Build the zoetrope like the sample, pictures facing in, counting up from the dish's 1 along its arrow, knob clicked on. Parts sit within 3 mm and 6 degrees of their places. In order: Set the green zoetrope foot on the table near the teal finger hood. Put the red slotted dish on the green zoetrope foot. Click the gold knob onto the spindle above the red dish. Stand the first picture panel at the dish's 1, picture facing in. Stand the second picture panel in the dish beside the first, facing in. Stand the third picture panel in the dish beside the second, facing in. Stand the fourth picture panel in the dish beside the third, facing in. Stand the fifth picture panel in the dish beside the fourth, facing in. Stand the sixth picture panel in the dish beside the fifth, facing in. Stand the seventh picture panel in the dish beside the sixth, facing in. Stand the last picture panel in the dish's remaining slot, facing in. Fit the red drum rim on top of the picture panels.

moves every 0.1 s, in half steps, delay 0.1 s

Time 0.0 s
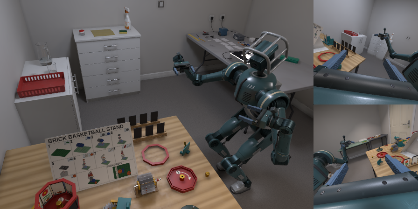C535 R554675595520507402402505480110e593724667 L621677492424506564564496576110e686743471

hold
R500498500 L500498500
R500490500e500490500 L500490500e500490500
R500478500e500478500 L500478500e500478500
R500468500e500468500 L500468500e501468502
R500462500e500460500 L500460500e500462500
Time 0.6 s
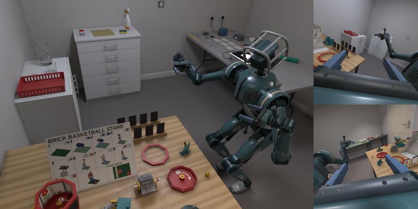C535 R554671595520507402402505480110e593720666 L621673492424506564564496576110e686739471

R500452500e497454500 L500452500e499454496
R500446500e497450500 L500448500e499450491
R500452500e497454500 L500454500e499454496
R500458500e500458500 L500458500e500458500
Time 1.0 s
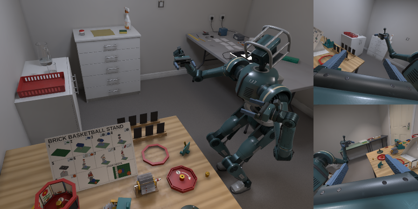C535 R554661595520507402402505480110e592710666 L621663492424506564564496576110e686729470

R500460500e500460500 L500460500e501460502
R500458500e500458500 L500458500e500458500
R500460500e500460500 L500460500e498460501
R500464500e503462500 L500462500e500462503
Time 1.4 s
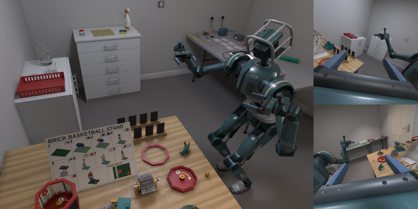C535 R554652595520507402402505480110e592701666 L621654492424506564564496576110e686720470

R500460500e500460500 L500460500e501460502
R500456500e500458500 L500456500e502456499
R500458500e500458500 L500458500e500458500
R500460500e500458500 L500460500e498460501
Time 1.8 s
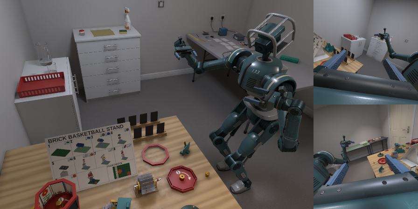C535 R554643595520507402402505480110e592692666 L621645492424506564564496576110e686711470

R500458500e500458500 L500458500e500458500
R500458500e500458500 L500458500e500458500
R500460500e500460500 L500460500e500460500
R500462500e500460500 L500462500e501462502
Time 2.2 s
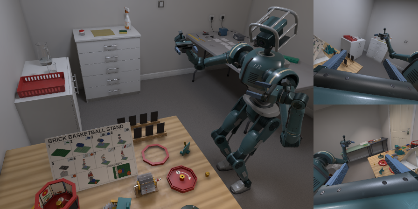C535 R554634595520507402402505480110e592684666 L621636492424506564564496576110e686702470

R500460500e500460500 L500460500e501460502
R500458500e500458500 L500458500e498460501
R500458500e500458500 L500458500e498458501
R500460500e501460502 L500460500e501460502
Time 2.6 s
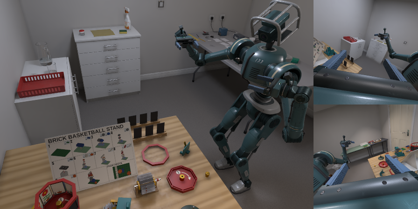C535 R554627595520507402402505480110e592677666 L621629492424506564564496576110e686695470

R500466500e503464500 L500466500e502466506
R500476500e506472501 L500476500e501474509
R500486500e503484500 L500486500e502486506
hold
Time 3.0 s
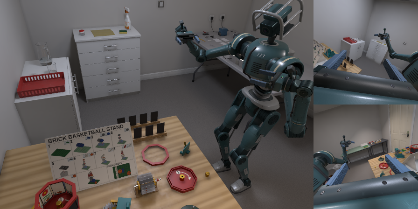C535 R554619595520507402402505480110e593669666 L621621492424506564564496576110e686688471

hold
hold
B504503501
B512509503
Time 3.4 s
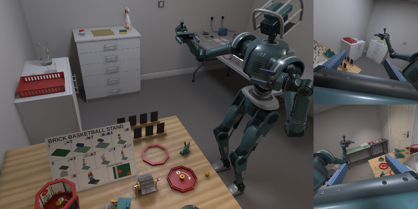C535 R554619595520507402402505480110e593669666 L621621492424506564564496576110e686687471

B521516505
B529522507
L498502497 B537527508
B542531509
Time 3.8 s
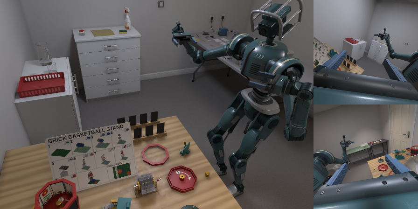C535 R545619581522507403402505479110e582669653 L614621479422506563563496578110e679687459

B545534510
B547535511
B547535511
B544533511
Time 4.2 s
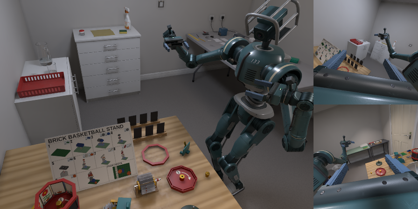C535 R532619560524507403403505476110e569669636 L603621460421506561561496579110e671687445

B540531510
B535526508
B527521506
R501500504 B519514504
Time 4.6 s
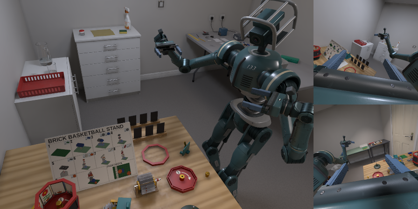C535 R520619539527507404404505473110e554669615 L594621441419506559559496581110e662687427

B510507502
hold
hold
hold
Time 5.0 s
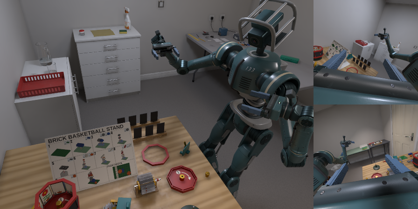C535 R517619535528507404404505473110e550669609 L592621437419506558558496581110e659687422

hold
hold
hold
L494502499500500497500
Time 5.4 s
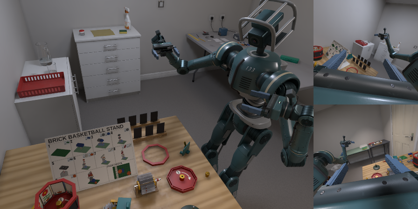C535 R517619535528507404404505473110e550669609 L592621437419506558558496581110e659687422

L484508494504498492500
L471512491508498487500e489496495
L459518487510496483500e484496494
L448526485512494479500e484492492
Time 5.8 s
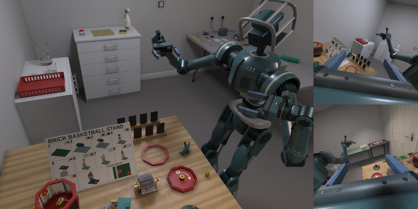C535 R517619535528507404404505473110e550669609 L588623436419510558557489582110e658687421

L440536484513492474500e485490489
L433544481513490469500e481486487
L426554481512488465500e481484487
L421566482513484459500e478482486
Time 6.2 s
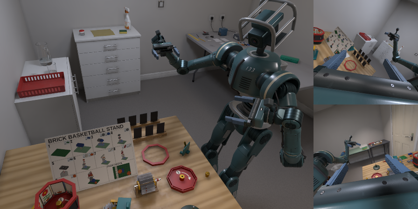C535 R517619535528507404404505473110e550669609 L574631433419522554548471583110e655685419

L420578480511482456500e478480486
L423590478507478454500e480478485
L427598476504474453500e480478485
L434606473500472451500
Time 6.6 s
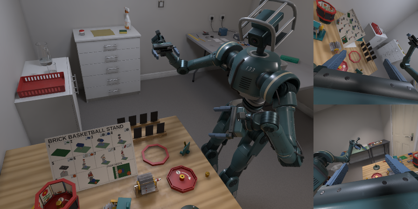C535 R517619535528507404404505473110e550669609 L556652428424548544519453586110e649679415

L445614468495470452500
L456616462492466454500e485478489
L469614456489466456500e486476488
L481610452486466459500e488476486
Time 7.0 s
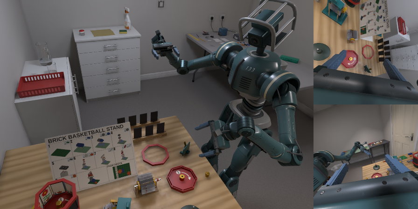C535 R517619535528507404404505473110e550669609 L547673422435572527487455589110e646676413

L492604447482466464500e489478488
L501592446480468468500e490480490
L510582444478472472500e491482491
L514568446478474476500e494484492
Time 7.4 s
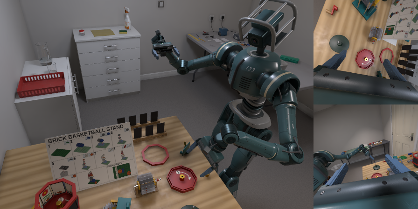C535 R517619535528507404404505473110e550669609 L546697409456590499454478586110e643670410

L516556450480478482500e495486493
L516544457482482485500e497488495
L515534462485486489500e498490497
L512524472489488491500e498492497
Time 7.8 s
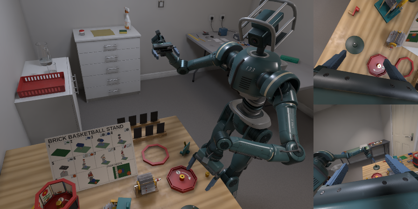C535 R517619535528507404404505473110e550669609 L549707399467593481441496581110e642668409

L507514483494494495500
L503504493496498498500
L502500499
hold
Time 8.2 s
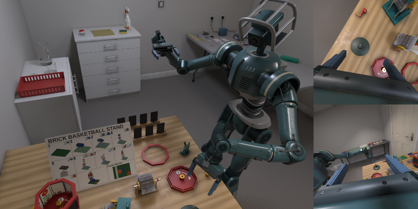C535 R517619535528507404404505473110e550669609 L550708397470593477439500579110e642667409

hold
L502520482502516499460
L503542466502530499460
L500560461500530500460
